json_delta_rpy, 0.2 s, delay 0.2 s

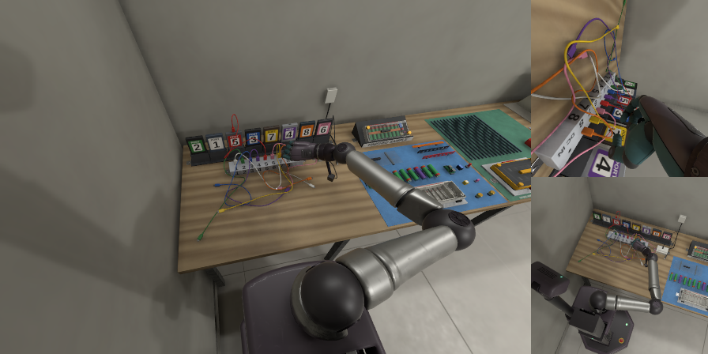R 624 -91 113, 85 14 -50, -14 99 5, 13, tips 18 27 106, 17 66 107, 7 44 74, -10 40 66, -21 39 60. Base. Camera 15 137 760, 60 -12 -79, -19 -98 0

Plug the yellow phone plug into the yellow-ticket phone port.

{"arm": {"position": {"x": -10.2, "y": 19.9, "z": 4.3}, "rotation": {"roll": -0.3, "pitch": 5.4, "yaw": -5.7}}}
